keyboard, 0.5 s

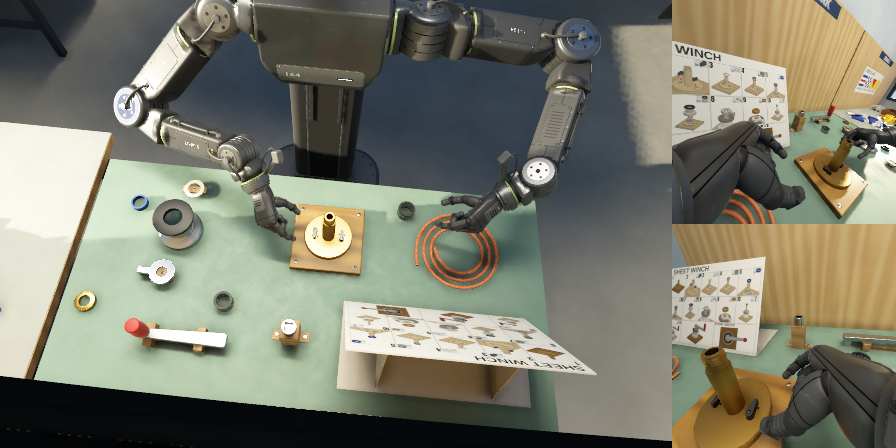R -57 955 428, 69 72 -9, -12 0 -99, 36, tips 13 6 105, 12 72 106, 6 37 62, -8 33 55, -18 33 50. L 265 869 421, -77 57 28, 34 1 94, 25, tips 13 -13 105, 13 -65 106, 6 -37 62, -8 -34 55, -18 -33 50. Camera 1819, 4 91 41, 100 -4 0

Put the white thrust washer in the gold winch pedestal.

R> a100 r39 s8 q10 j2 x1
